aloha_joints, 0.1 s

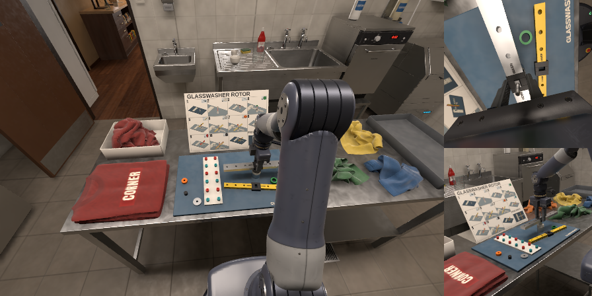R joints 7 38 87 0 54 83, 515 -58 92, 0 0 -100, -100 1 0, 36. Torso joints 527. Base. Head -6 45. Camera 22 145 706, 70 -7 -71, -10 -100 0
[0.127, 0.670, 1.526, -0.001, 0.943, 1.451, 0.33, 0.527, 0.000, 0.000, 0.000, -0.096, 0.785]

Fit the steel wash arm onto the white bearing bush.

[0.126, 0.695, 1.535, -0.001, 0.908, 1.452, 0.00, 0.527, 0.000, 0.000, 0.000, -0.097, 0.785]
